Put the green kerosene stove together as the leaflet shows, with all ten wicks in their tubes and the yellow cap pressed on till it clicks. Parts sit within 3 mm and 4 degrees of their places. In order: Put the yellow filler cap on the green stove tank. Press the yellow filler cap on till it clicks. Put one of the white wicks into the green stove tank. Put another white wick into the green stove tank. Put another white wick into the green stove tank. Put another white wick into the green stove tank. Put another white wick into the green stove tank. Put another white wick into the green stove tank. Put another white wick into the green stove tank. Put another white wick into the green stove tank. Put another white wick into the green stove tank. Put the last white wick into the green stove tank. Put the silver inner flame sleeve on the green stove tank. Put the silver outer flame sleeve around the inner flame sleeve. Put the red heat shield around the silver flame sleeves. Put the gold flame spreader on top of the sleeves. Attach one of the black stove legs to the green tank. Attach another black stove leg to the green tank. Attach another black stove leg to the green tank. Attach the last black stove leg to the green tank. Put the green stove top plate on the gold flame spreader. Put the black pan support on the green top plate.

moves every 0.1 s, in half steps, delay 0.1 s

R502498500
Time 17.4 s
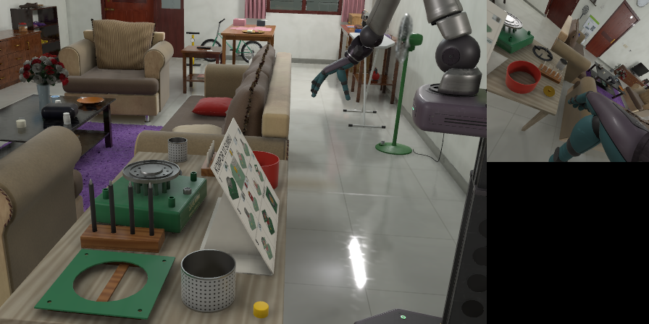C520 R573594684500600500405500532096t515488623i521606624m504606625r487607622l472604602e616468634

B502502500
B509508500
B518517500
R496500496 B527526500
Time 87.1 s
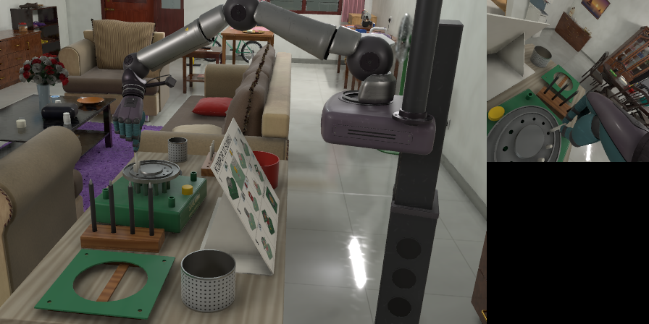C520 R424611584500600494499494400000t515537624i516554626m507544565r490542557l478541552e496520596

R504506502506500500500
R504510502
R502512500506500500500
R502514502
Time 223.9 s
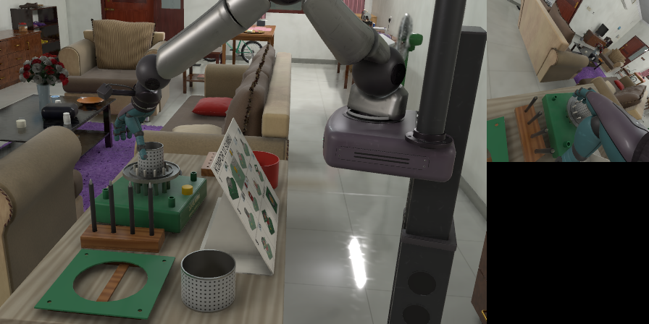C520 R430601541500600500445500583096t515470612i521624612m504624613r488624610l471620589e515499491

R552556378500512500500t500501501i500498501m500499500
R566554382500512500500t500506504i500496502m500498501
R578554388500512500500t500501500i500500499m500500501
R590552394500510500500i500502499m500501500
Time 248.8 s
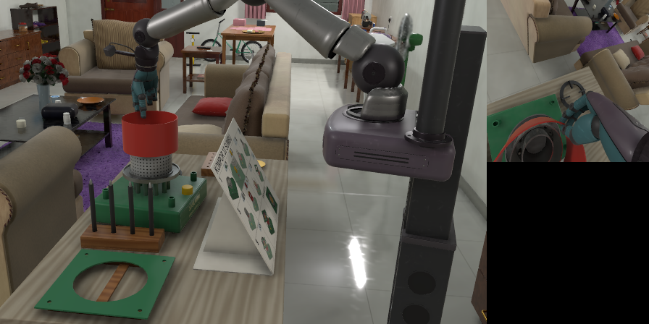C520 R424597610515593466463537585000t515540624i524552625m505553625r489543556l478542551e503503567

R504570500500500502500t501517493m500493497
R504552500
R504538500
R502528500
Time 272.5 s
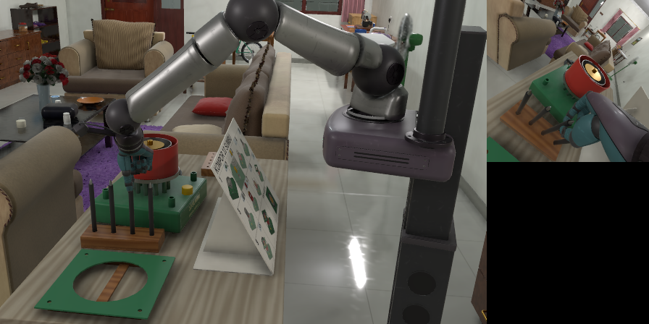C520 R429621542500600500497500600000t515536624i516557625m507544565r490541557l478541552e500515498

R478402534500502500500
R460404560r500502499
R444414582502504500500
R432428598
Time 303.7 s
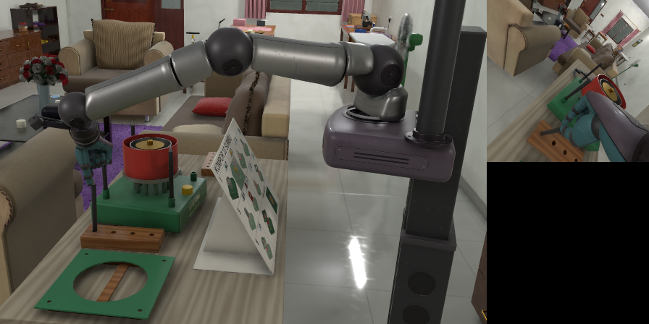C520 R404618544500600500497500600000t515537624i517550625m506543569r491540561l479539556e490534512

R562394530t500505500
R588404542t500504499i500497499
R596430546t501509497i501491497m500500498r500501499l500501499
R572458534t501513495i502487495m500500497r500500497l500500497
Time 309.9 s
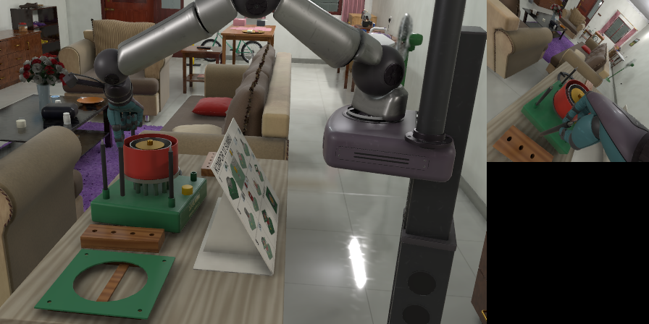C520 R424597555499600500498500600002t515533624i516554625m507545563r490542556l478542551e503503507

R626476582
R618474590
R610474600502502500500
R596472610
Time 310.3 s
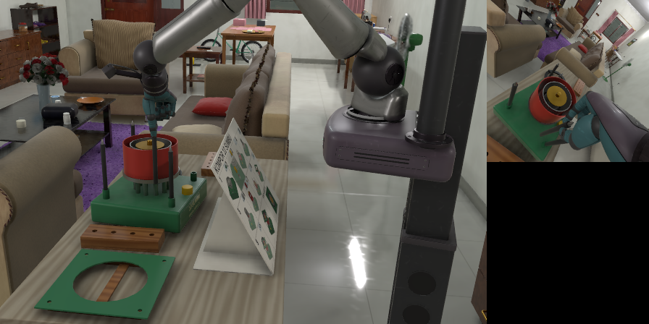C520 R445593569500600501499499600002t515533624i516554625m507545563r490542556l478542551e513489509

R582472620502504500500
R566470628
R552472634
R540476634
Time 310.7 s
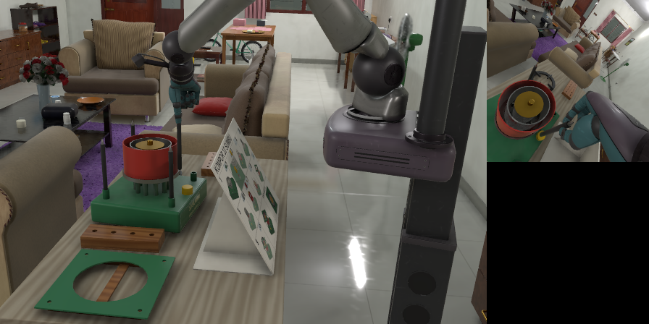C520 R456589588500600502501498600002t515533624i516554625m507545563r490542556l478542551e514484517

R532482626502502500500
R524510602
R520540576
R514564546
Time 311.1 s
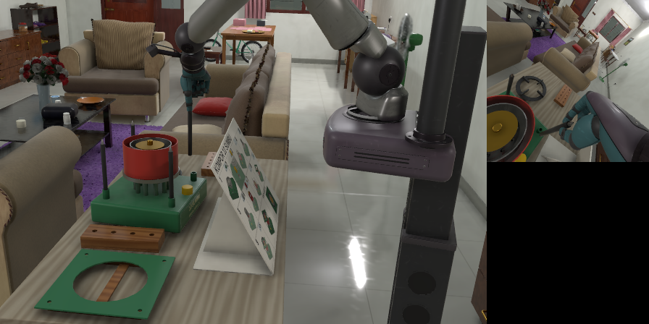C520 R461588606500600502501498600002t515533624i516554625m507545563r490542556l478542551e511485527

R508570524
R504564510
R504554502
R504536502
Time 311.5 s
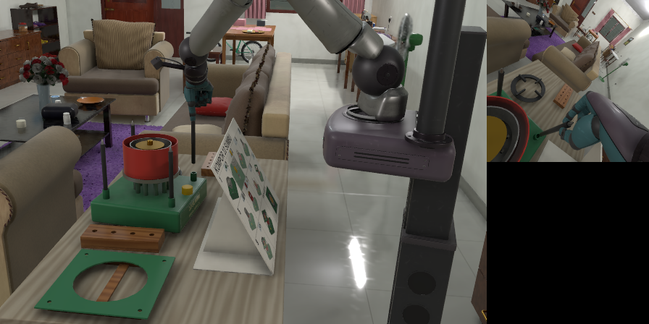C520 R461597611500600502501498600002t515533624i516554625m507545563r490542556l478542551e506489528

hold
hold
R502500500
hold
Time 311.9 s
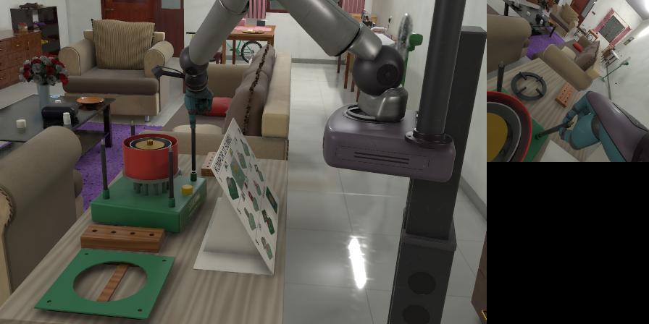C520 R461602611500600502502498600002t515533624i516554625m507545563r490542556l478542551e504492528

hold
hold
R502506500
R502512498
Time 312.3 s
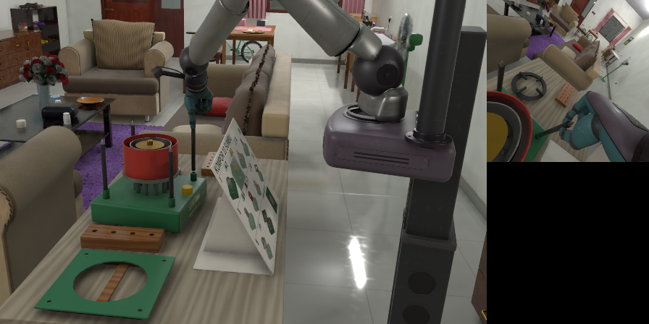C520 R461602611500600502502498600002t515533624i516554625m507545563r490542556l478542551e504492528

R502516498
R502516500
R504512500
hold
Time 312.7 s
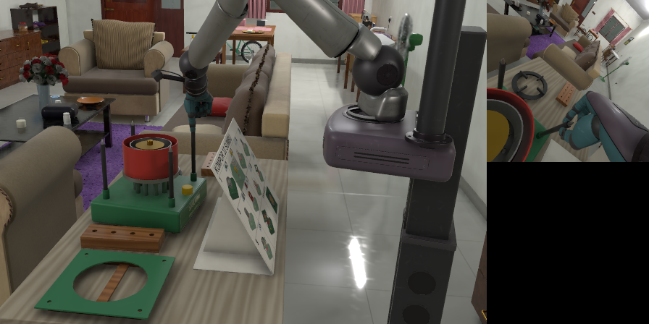C520 R461605610500600502502498600002t515533624i516554625m507545563r490542556l478542551e503494528

hold
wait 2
R502508504498500500500
R500516508496500500500
R500524508
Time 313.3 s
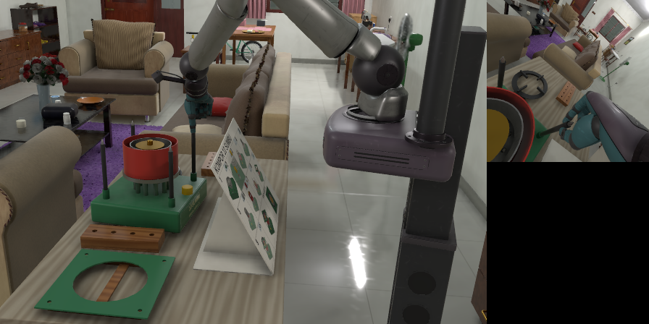C520 R461605610500600502502498600002t515533624i516554625m507545563r490542556l478542551e502495528

R500526506496500500500
R504520504
hold
R504504500
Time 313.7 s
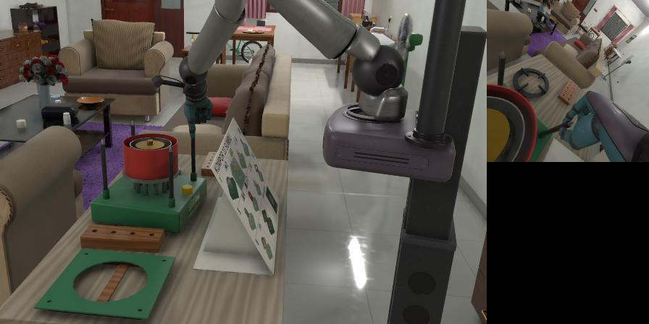C520 R461609611500600500502500600002t515533624i516554625m507545563r490542556l478542551e501497531

hold
hold
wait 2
Rt501510497i501491497r500501500
Rt500503499i500497499
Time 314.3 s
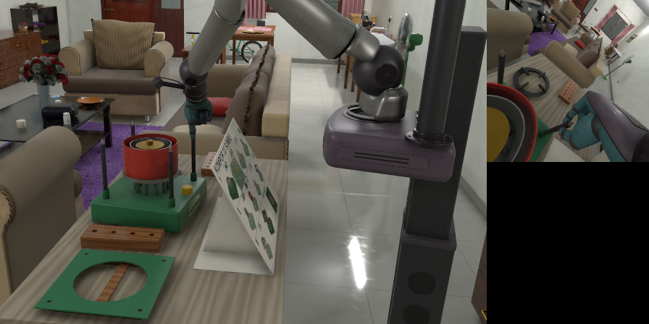C520 R461610611500600500502500600002t515533624i516554625m507545563r490542556l478542551e500497531

Rt500499500i500501500r500499500
Rt500497500i500503500r500499500
Rt500495500i499505500
Rt500492500i499512499m500499505r500499504l501498502
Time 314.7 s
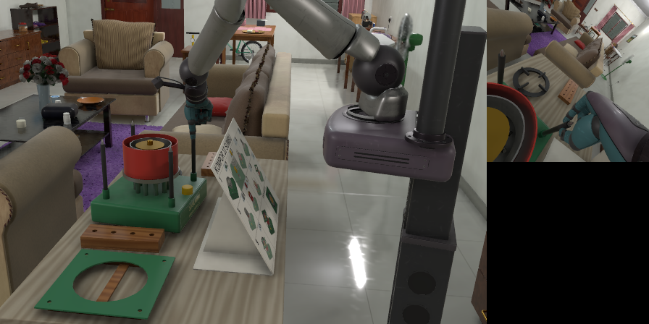C520 R461610611500600500502500600006t515530624i516557626m507545563r490542556l478542551e500497531

Rt500496500i499509499m500499504l500499503
Rt500501500i499506500m500499508r500499507l501498505
Rt500502500m500500504l500499504
Rm500501504r500500504
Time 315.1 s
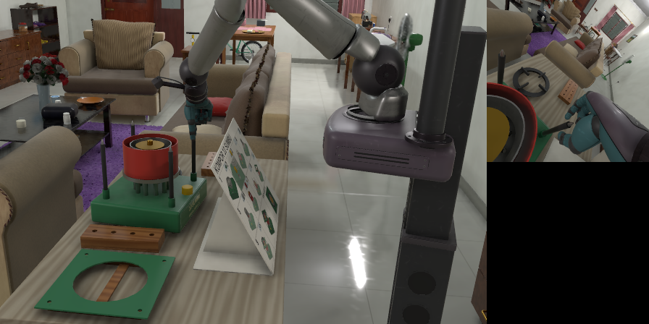C520 R461610611500600500502500600014t515526624i515567625m507544569r491540562l478540555e500497531

R502496502i500499500m500500502l500500502
R502488502m499500502r500500502
R502478502m499500502l500500502
R502464500m500500502
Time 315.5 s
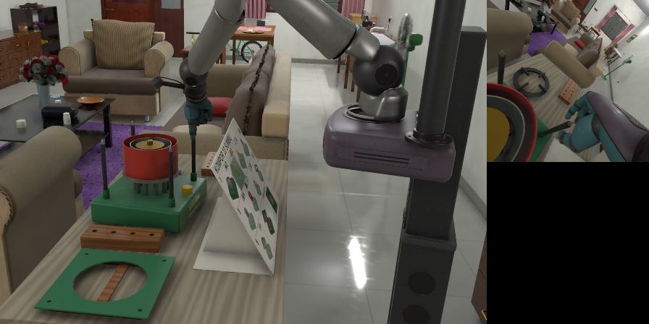C520 R461609611500600500502500600014t515527624i515567626m507544572r491541565l478539558e501497531

R504452500m500500502
R502452500l501500501
R502460502
R504474502
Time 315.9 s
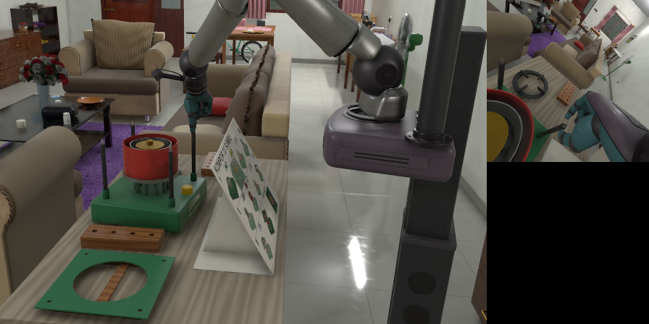C520 R461602611500600500502500600013t515527624i515567626m506544574r491540566l479539559e504492530

R502486502
hold
hold
hold
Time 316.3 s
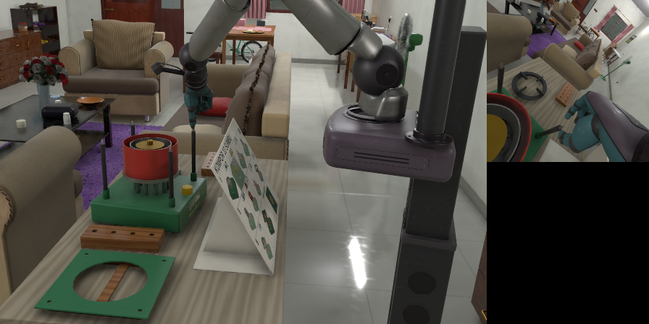C520 R461600611500600500502500600013t515527624i515567626m506544574r491540566l479539560e505491530

hold
Rt500499500i500502500
Rt500491502i499511502
Rt500477502i499525501
Rt500468500i500532499
Rt500471497i501527496
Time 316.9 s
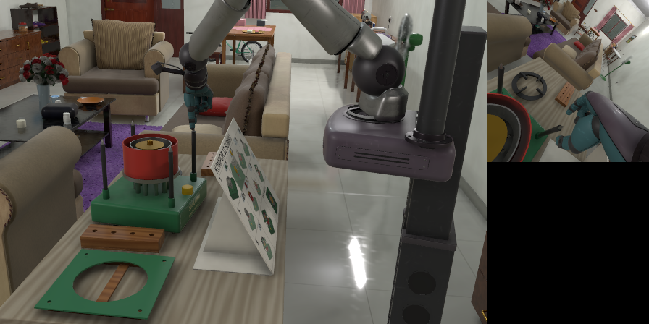C520 R461600611500600500502500600047t515506626i514591627m506544574r491540566l479539560e505491530

hold
hold
hold
hold
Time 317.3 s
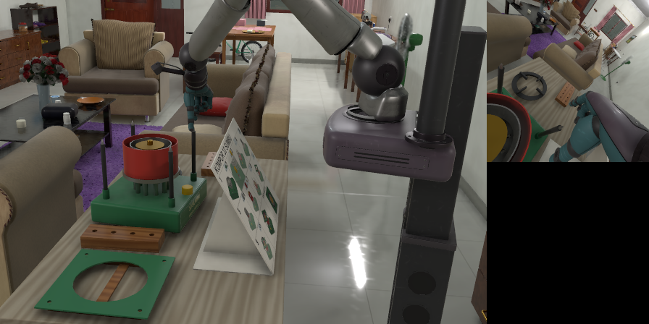C520 R461600611500600500502500600070t515488623i515603625m506544574r491540566l479539560e505491530

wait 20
R502482498t500515501i500488501
R500462494500498500500t501516500
R490440476502492500500t500514498i500488499e536462488
R476428454502484502500t500509492i500490489e544456476
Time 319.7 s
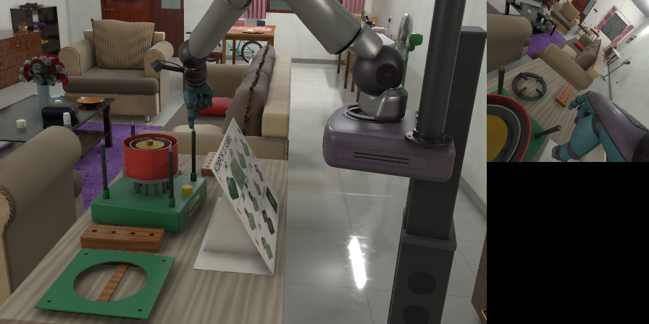C520 R461596610500600500501500600048t515504623i515590625m506544574r491540566l479539560e507488530

R458444422504474504500t501512484i501488482e542464456
R444466396506466504500i501490485e530478440
R434500380506460504500t500504492i500498493e516498432
R430522372506456504500t499502498i499500500
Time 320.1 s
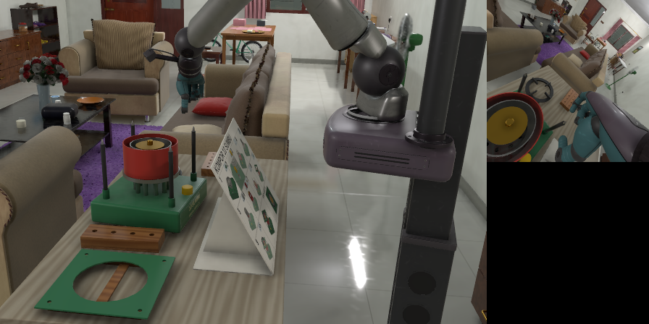C520 R453589596498600503485497599030t516516608i516577608m506544574r491540566l479539560e513484522

R430536370506456504500t500507499i501494499m500500498r499500498l500500498
R432542370506456504500t500502500i500498499m500499500r499500500l500499500
R432546372506456506500t500506499i501494498m500500498r500500498l500500498
R432546372506456506500t500497499i500503500m500500501r500500501l500500501
